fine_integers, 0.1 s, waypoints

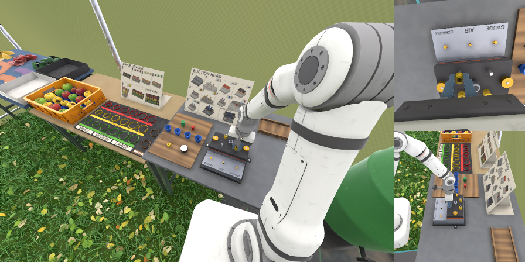R 442 99 130, 0 0 -100, 12 99 0, 17. Base. Camera -3 173 737, 62 19 -76, 29 -96 0
44244,9937,13021,1872,31358,11,1723,0,0,0

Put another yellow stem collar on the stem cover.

44248,9936,12263,1869,31416,25,18,-57,0,0
